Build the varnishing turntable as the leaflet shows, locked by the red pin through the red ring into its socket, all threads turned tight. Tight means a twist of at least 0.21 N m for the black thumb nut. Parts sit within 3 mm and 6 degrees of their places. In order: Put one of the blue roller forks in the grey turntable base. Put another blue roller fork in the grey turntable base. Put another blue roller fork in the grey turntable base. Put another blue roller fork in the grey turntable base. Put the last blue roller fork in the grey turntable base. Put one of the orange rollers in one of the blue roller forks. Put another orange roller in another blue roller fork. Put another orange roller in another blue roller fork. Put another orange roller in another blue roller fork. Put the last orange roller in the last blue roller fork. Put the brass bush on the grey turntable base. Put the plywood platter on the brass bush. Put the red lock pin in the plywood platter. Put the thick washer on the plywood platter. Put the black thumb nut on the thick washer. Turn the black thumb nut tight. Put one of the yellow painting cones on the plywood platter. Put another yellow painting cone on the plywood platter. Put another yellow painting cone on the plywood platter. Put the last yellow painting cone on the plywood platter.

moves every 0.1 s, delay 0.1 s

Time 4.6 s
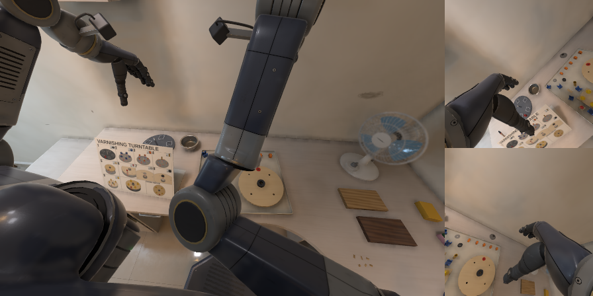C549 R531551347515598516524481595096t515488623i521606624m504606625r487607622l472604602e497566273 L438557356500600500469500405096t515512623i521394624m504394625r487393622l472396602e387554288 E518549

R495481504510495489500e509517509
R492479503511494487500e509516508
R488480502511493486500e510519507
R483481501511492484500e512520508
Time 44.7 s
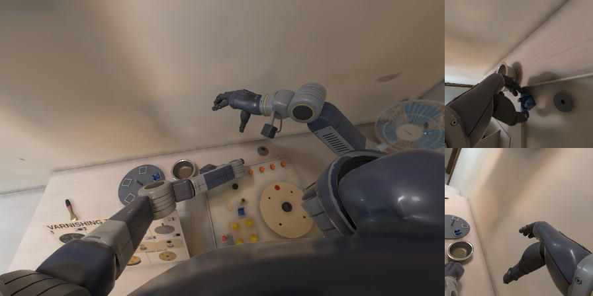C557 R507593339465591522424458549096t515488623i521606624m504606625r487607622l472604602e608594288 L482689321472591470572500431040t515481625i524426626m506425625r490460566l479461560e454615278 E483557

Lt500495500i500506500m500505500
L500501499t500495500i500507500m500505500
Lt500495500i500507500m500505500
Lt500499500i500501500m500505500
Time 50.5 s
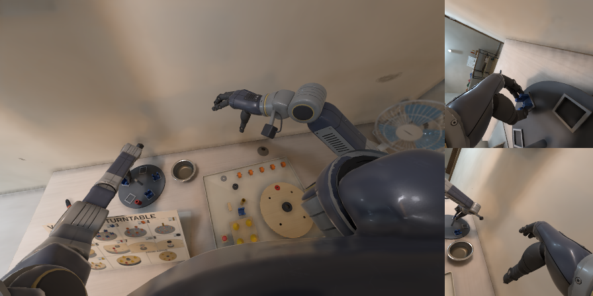C557 R507593339465591522424458549096t515488623i521606624m504606625r487607622l472604602e608594287 L373688320496593463599500489031t515478625i524432626m507431625r490457556l478458551e407612262 E483557

Lt500504500i500493500r500500504l501503503
L500499499r500501505l500501504
Lr500501503l501501503
Lr500503504l500499504
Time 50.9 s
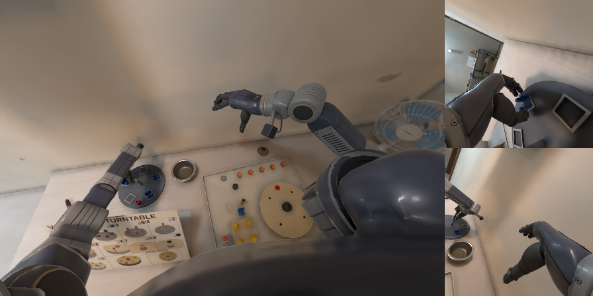C557 R507593339465591522424458549096t515488623i521606624m504606625r487607622l472604602e608594287 L373688320496593463599500489043t515482624i523424626m507425625r490458561l478460554e407612262 E483557

Lr500502504
Ll500500503
L500498499r500500502
hold
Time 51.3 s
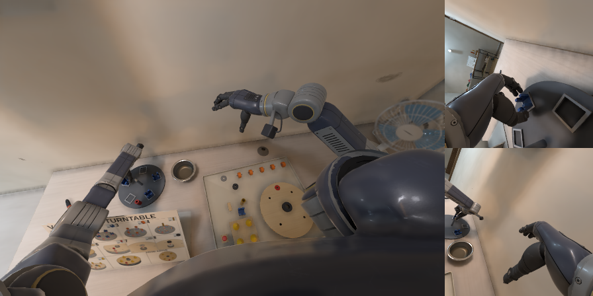C557 R507593339465591522424458549096t515488623i521606624m504606625r487607622l472604602e608594287 L373688320496593463599500489043t515482624i523424626m507425625r490460565l478460558e407612262 E483557

L500494499
L500489499l501501501
L500485499
L500483499
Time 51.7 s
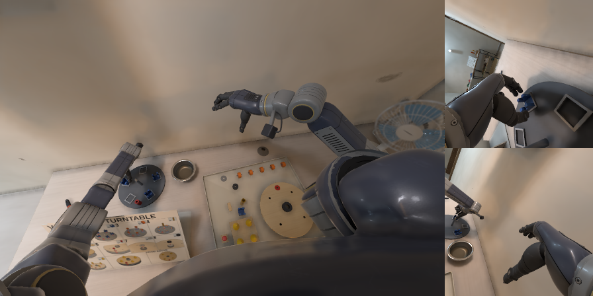C557 R507593339465591522424458549096t515488623i521606624m504606625r487607622l472604602e608594287 L373684321496593463599500489043t515482624i523424626m507425625r490460566l479461559e406612261 E483557

L500487499
L500494499
hold
L500499499
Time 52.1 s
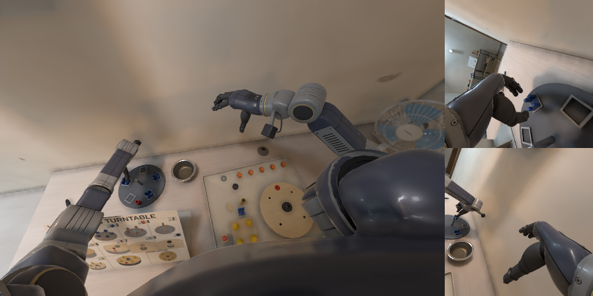C557 R507593339465591522424458549096t515488623i521606624m504606625r487607622l472604602e608594287 L373680321496593463599500489043t515482624i523424626m507425625r490460566l479461560e405612260 E483557

hold
Lt500501500i500499500
Lt500507501i499491501m499509497
Lt500517501i496481501m498522480
Lt500524499i494477499m499529461
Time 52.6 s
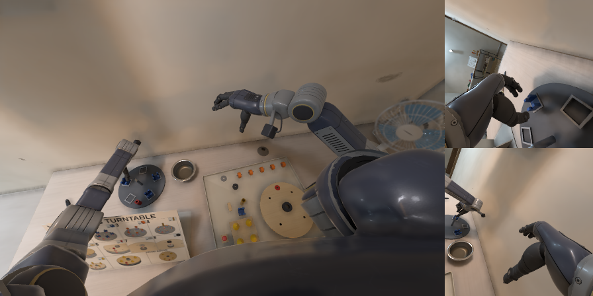C557 R507593339465591522424458549096t515488623i521606624m504606625r487607622l472604602e608594287 L373680321496593463599500489050t515490626i522413627m505437618r490460566l479461560e405612260 E483557

Lt500522498i494481497m501520457
Li496490497m501508476
hold
Li499498499m500500496
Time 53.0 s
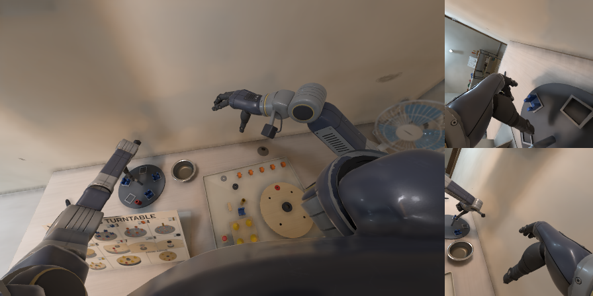C557 R507593339465591522424458549096t515488623i521606624m504606625r487607622l472604602e608594287 L373680321496593463599500489071t515512623i516395624m506457578r490460566l479461560e405612260 E483557

hold
L500493499t500488501i500508501e496496501
L500482499t500484501i500512501e493494499
L500467499500501500500t500486501i500510500e490494496
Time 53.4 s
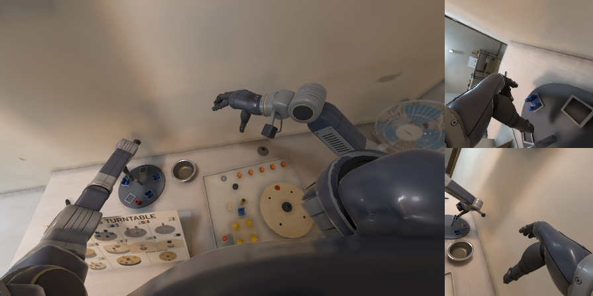C557 R507593339465591522424458549096t515488623i521606624m504606625r487607622l472604602e608594287 L373677321495593463599501489055t515501624i516405627m506457574r490460566l479461560e403611259 E483557

L502452500500502500500t500488500i500506499e487492495
L508443504500509500500t499494500i499508499e485491494
L519441509501520500500t500495500i500503500e485490492
L529449513501530499500t500497500i500504500
